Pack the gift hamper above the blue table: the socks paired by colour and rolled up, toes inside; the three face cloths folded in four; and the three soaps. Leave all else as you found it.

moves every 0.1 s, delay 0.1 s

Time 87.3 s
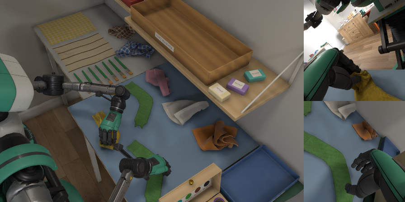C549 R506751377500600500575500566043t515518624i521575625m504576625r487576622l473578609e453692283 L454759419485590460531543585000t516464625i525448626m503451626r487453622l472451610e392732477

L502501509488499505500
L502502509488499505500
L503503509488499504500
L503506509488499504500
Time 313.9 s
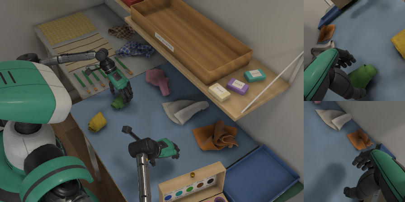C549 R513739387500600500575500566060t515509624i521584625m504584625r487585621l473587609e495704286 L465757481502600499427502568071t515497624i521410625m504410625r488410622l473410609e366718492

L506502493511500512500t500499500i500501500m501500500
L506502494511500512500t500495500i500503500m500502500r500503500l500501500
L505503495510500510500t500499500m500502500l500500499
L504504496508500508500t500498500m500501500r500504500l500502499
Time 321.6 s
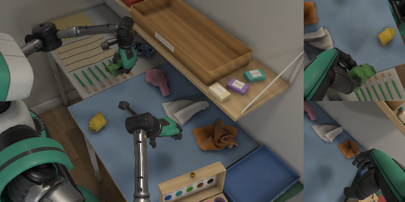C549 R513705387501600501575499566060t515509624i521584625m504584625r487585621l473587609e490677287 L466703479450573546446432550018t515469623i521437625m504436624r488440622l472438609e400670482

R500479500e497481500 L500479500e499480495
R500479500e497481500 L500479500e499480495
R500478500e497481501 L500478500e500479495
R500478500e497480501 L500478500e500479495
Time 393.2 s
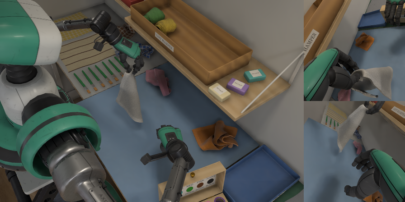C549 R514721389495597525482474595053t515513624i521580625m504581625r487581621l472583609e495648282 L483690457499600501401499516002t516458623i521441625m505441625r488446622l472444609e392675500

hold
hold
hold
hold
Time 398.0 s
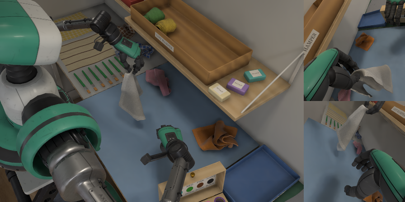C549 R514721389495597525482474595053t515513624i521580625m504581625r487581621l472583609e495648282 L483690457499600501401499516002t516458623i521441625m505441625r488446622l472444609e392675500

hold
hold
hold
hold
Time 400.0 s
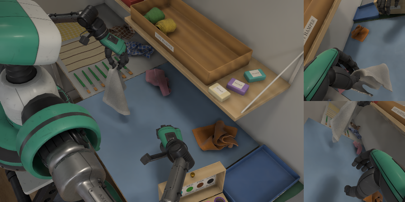C549 R514721389495597526482474595053t515513624i521580625m504581625r487581621l472583609e495648282 L465690464490599502402490518003t516458623i521441625m505441625r488446622l472444609e374667501

L483501506501501505500
L486501504501501505500t501488495
L490504501501500505500
L492508500501500505500
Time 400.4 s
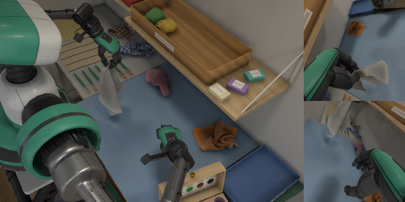C549 R514721389495597526482474595053t515513624i521580625m504581625r487581621l472583609e495648282 L459691465483599503403483518003t516459623i521441625m505441625r488446622l472444609e369663501

L495516499501500506500
L497523499501500506500
L503525498501500504500
L508523498501500503500
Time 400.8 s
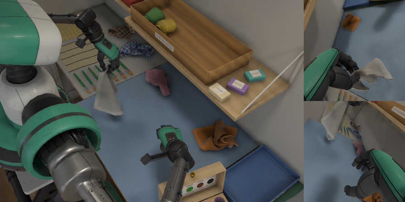C549 R514721389495597525482474595053t515513624i521580625m504581625r487581621l472583609e495648282 L457700465476597504405475518003t516459623i521441625m505441625r488446622l472444609e371667500

L515521497
L522520495500500502500
L527520494
L530519494501501501500
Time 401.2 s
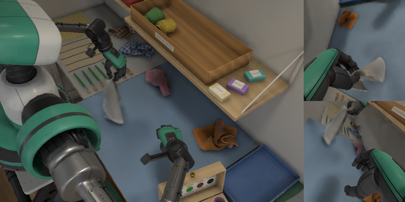C549 R514721389495597525482474595053t515513624i521580625m504581625r487581621l472583609e495648282 L466709463472596504406472518003t516459623i521441625m505441625r488446622l472444609e381675499

L532519494501501501500
L533519493501500502500
L531520493e531511492
L529520494501500501500
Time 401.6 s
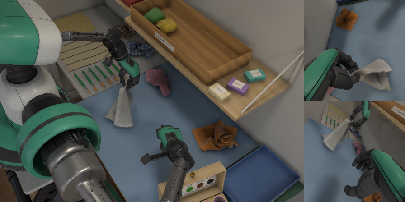C549 R514721389495597525482474595053t515513624i521580625m504581625r487581621l472583609e495648282 L479717461469595505407469518003t516459623i521441625m505441625r488446622l472444609e396682496

L527520495
L526520495
L525520495500500500500
L525520495
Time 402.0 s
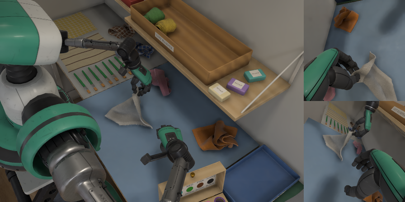C549 R514721389495597525482474595053t515513624i521580625m504581625r487581621l472583609e495648282 L490726459468595506407468518003t516459623i521441625m505441625r488446622l472444609e406686492

L526520495501500500500
L526520495
L526520495500500500500
L525520495500500500500
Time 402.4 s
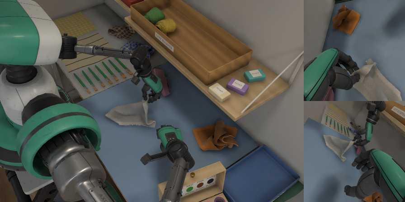C549 R514721389495597525482474595053t515513624i521580625m504581625r487581621l472583609e495648282 L501735457467594506408466518003t516459623i521442625m505441625r488446622l472444609e415688486

L525519495
L525518495501500500500
L524517495
L524516495
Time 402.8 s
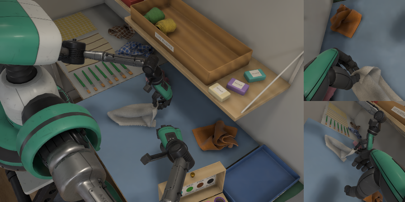C549 R514721389495597525482474595053t515513624i521580625m504581625r487581621l472583609e495648282 L512743454466594506408465518003t516459623i521442625m505441625r488446622l472444609e425690479

L523516495
L522515496
L522514496
L522514496
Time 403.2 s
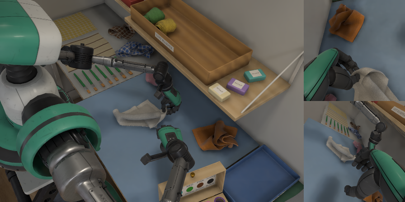C549 R514721389495597525482474595053t515513624i521580625m504581625r487581621l472583609e495648282 L521749453466594506408465518003t516459623i521442625m505441625r488446622l472444609e433689472

L522513496
L521513496
L521512496
L520511496e522486475
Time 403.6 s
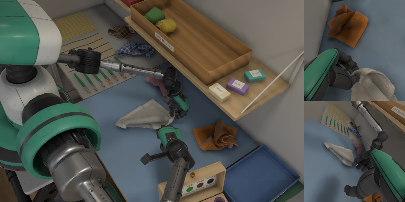C549 R514721389495597525482474595053t515513624i521580625m504581625r487581621l472583609e495648282 L529755451466594506408465518003t516459623i521442625m505441625r488446622l472444609e440687464

L516509497e520485478
L512506499e515488482
Le508494490
hold
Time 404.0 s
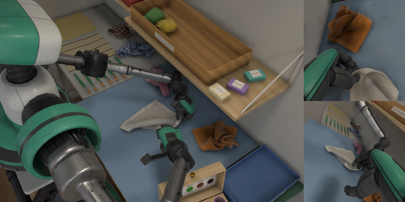C549 R514721389495597525482474595053t515513624i521580625m504581625r487581621l472583609e495648282 L535758450466594506408465518003t516459623i521442625m505441625r488446622l472444609e449681454

L500499501
hold
hold
R501500499499502499500 L500500497500501499500
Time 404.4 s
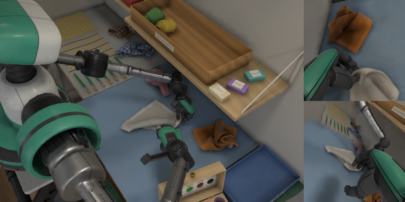C549 R514721389495597525482474595053t515513624i521580625m504581625r487581621l472583609e495648282 L535758450466594506408466518003t516459623i521442625m505441625r488446622l472444609e449681454

R501500498499504499500 L500501493500502498500
R501500496498506500500 L500501490499503496500
R500501495498508500500 L499502488499504494500e491507514
R501501495498509500500 L498503486498504494500
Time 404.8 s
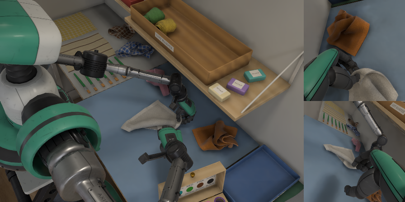C549 R515721387498597523489477597053t515513624i521580625m504581625r487581621l472583609e494645282 L536759446472596507407471522003t516459623i521442625m505441625r488446622l472444609e446684457

R501502495498510500500 L498503486498505494500
R503502495497510500500 L499504486498505494500
R502502495497510500500 L499504486498505494500
R502502494498510500500 L498504487498506495500
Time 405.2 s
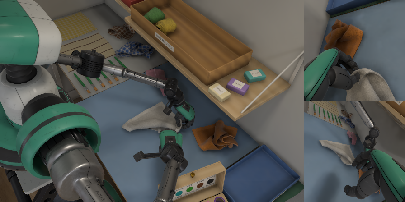C549 R516722385500598520504480598053t515513624i521580625m504581625r487581621l472583609e494640282 L536761440481598506406480529002t516459623i521441625m505441625r488446622l472444609e443687460

R502502494499510499500 L498504487498506495500
R502503494498510500500 L498505487498506495500
R502502495498510500500 L498505488498506495500
R502502496499509500500 L499505490498505496500
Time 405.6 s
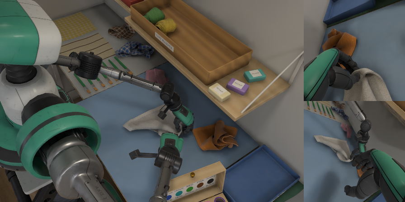C549 R516723383503598518516482597053t515513624i521580625m504581625r487581621l472583609e493635282 L535762436488599505408487537002t516459623i521441625m505441625r488446622l472444609e441689461

R501501497500507500500 L499504492498504497500
hold
hold
hold
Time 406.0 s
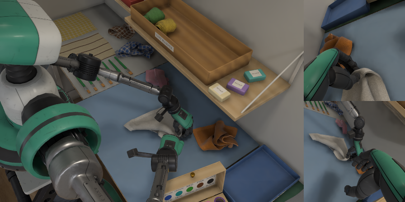C549 R517724382504598517523482596053t515513624i521580625m504581625r487581621l472583609e492635281 L535764433492600504409491541002t516458623i521441625m505441625r488446622l472444609e439691461

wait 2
L501499499t500489496
Lt500494498i499506498m500502499r500498500l500498500
L501498498t499502500i500501499m499500500r500495500l500495500
L501498499t499513501i500493500m500493500r500488500l500491500
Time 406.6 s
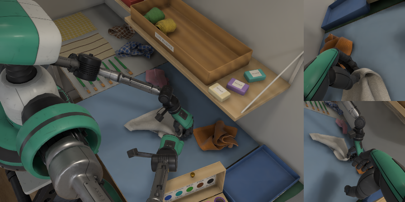C549 R517724382504598517523483596053t515513624i521580625m504581625r487581621l472583609e492635281 L535764433491600504409491541004t516459623i521441625m504441625r488444622l472442609e439691460

L502498498t499509501i500498500m500498500r500494500l500494500
L502498499t499512501i500493500m500494500r500492500l500492500
L502497498t500505500i500497500m500498500r500497500l500496500
L503496498t500508500i500492500m500492500r500492500l500492500
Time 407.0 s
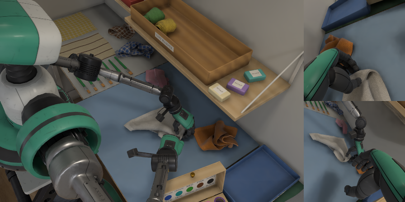C549 R517724382504598517523483596053t515513624i521580625m504581625r487581621l472583609e492635281 L536763432491600504409491541023t515472624i521434625m504435625r488434622l472432609e440691460

L503496498t500502500i500498500m500497500r500497500l500497500
L503495498t500506500i500494500m500493500r500493500l500493500
L502494498t500503500i500497500m500497500r500497500l500497500
L502492498t500508500i500492500m500493500r500493500l500492500
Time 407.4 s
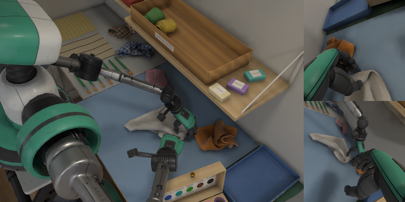C549 R517724382504598517523483596053t515513624i521580625m504581625r487581621l472583609e492635281 L538761431492600504409491541035t515478624i521428625m504428625r488427622l472426609e441690459

L501490498t500503500i500498500m500498500r500498500l500498500
L501486498t500507500i500494500m500494500r500494500l500494500
L500484497t500503500i500498500m500497500r500497500l500498500
L500486498t500505500i500495500m500495500r500495500l500495500
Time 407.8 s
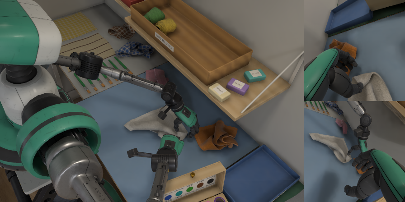C549 R517724382504598517523483596053t515513624i521580625m504581625r487581621l472583609e492635281 L538755430492600504409491541047t515484624i521422625m504422625r487422622l472420610e441689461

L500489499
Li500498500
L500498500
hold
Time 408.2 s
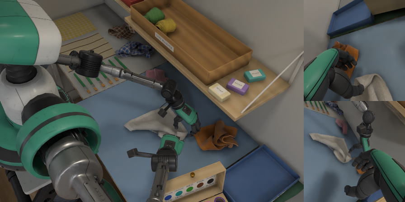C549 R517724382504598517523483596053t515513624i521580625m504581625r487581621l472583609e492635281 L538753430492600504409491541052t514487624i521420625m504419625r487419622l472417610e441688462

hold
L497497505500497499500t501500500m500501500r500501500l500501500
L494494512500494498500t501499500i500501500m500502500e490500517
L490491519499490497500t501495500i500502500m500501500l500501500
L487490524499488496500t500498500m500502500r500502500
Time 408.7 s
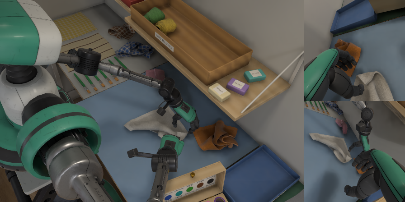C549 R517724382504598517523483596053t515513624i521580625m504581625r487581621l472583609e492635281 L536750434494600503406493534050t515485624i521421625m504421625r488420622l472418610e437688468

L486492526498486496500t500495500i500502500l500501500
L487494527498486496500t499500500r500502500
L487496526499486497500t500496500i500502500l500502500
L488499526500486498500t500501500m500502500r500502500l500501500
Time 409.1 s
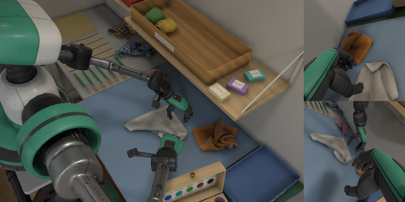C549 R517724382504598517523483596053t515513624i521580625m504581625r487581621l472583609e492635281 L531747445500600501401500514045t515482624i521423625m504422625r488422622l472419610e427691476

L489502525499487499500t500497500i500502500m500501500l500502500
L489503525499487500500t500501500m500502500l500501500
L489505524500487500500t500497500m500501500l500502500
L490507525501486500500t500493500i500503500m500502500r500502500l500502500e488501506
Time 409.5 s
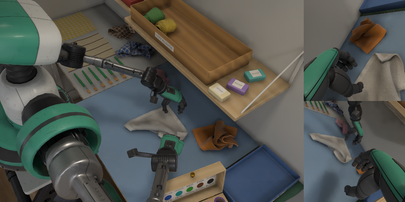C549 R517724382504598517523483596053t515513624i521580625m504581625r487581621l472583609e492635281 L526749456501600500400501494042t515481624i521424625m504424625r488423622l472421610e420693480

L490509524500486500500t500499500i500501500m500500501
L490510523500487500500t500495500i500504500m500502500
L492511520500490501500t500504500i500499500m500501500
L495509514500493501500i500499500
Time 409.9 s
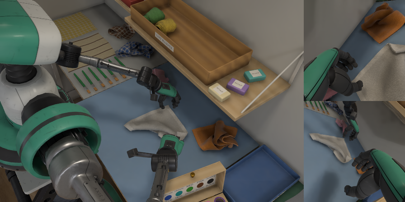C549 R517724382504598517523483596053t515513624i521580625m504581625r487581621l472583609e492635281 L522753466500600500403500476035t515477624i521427625m504426625r488425622l472422610e416694481

L497504507500496500500
L499501502
hold
hold
L500504501500499500500
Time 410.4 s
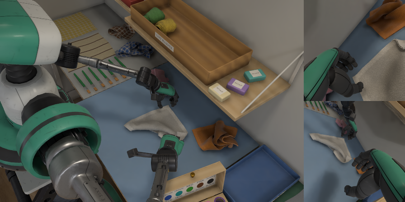C549 R517724382504598517523483596053t515513624i521580625m504581625r487581621l472583609e492635281 L521754468500600500404500472040t515481624i521426625m504426625r488425622l472422610e415694481

L499509503500497500500
L498514505500495500500
L499516506500494500500
L499516504500494500500
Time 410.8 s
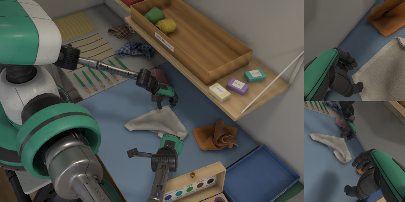C549 R517724382504598517523483596053t515513624i521580625m504581625r487581621l472583609e492635281 L521759469500600500405500467040t515481624i521426625m504426625r488425622l472422610e415696479

L499514503500496500500
L499512501500498500500
L500510500
L500507499
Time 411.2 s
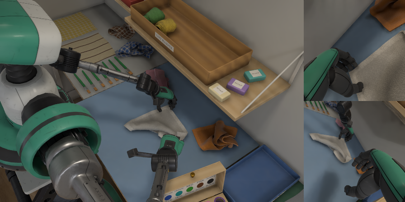C549 R517724382504598517523483596053t515513624i521580625m504581625r487581621l472583609e492635281 L520764470500600500407500463040t515481624i521426625m504426625r488425622l472422610e415698478

L500504501
L500502501
hold
hold
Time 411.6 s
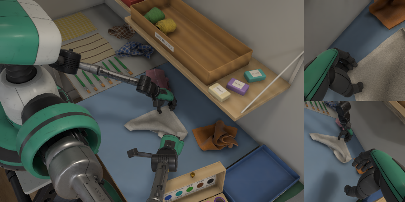C549 R517724382504598517523483596053t515513624i521580625m504581625r487581621l472583609e492635281 L520766470500600500407500463040t515481624i521426625m504426625r488425622l472422610e416698477

hold
L500500500
L500501500
L500502500
L500503500
L500503500
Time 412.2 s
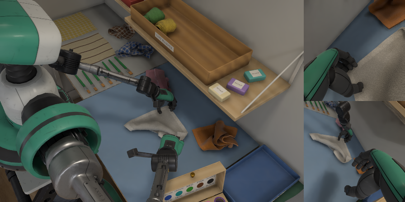C549 R517724382504598517523483596053t515513624i521580625m504581625r487581621l472583609e492635281 L520767470500600500407500463040t515481624i521426625m504426625r488425622l472422610e416699476

L500503500
Lt500499500r500504500l500505500
L499503500t500492500i500503500m500502500r500506500l500507500
Lt501486498i500506499m500503499
Lt501483496i500509498m500505499
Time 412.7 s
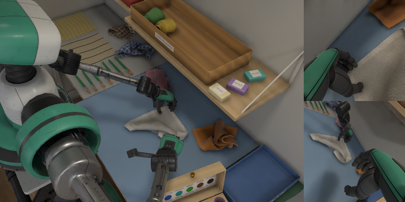C549 R517724382504598517523483596053t515513624i521580625m504581625r487581621l472583609e492635281 L521767470500600500407500463039t515480624i521427625m504426625r488428622l472427610e416699476

Lt501486496i500509498m500505499r500503500l500503500
L500503500t501491498i500506499m500505500r500504500l500503500
Li500504500l500503500
Lt500500501i500502501m500503501r500504500l500503500
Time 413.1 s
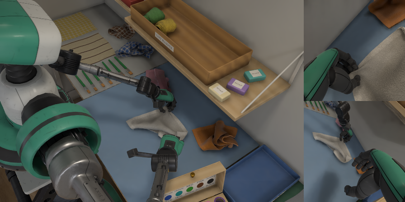C549 R517724382504598517523483596053t515513624i521580625m504581625r487581621l472583609e492635281 L521768470500600500407500463012t516462621i521437623m504433624r488434622l472432610e416699476

L499503499t499503502i500500501l500504500
Lt499504502r500504500
Lt499504501r500502500
L498504499t500506502i500497501m500499501r500498500l500498500
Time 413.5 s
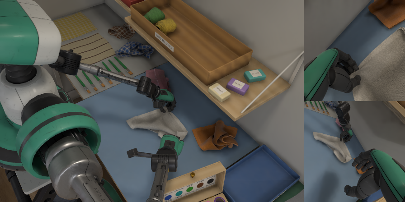C549 R517724382504598517523483596053t515513624i521580625m504581625r487581621l472583609e492635281 L521767470501600500407501463013t516464622i521438624m504435624r488438622l472436610e416699476

Lt499508502m500500501r500496500l501496500
Lt499508502
Lt500504501i500497501m500499500r500502500l500502500
L498504500t500495499i500501500m500501500r500504500l500505500
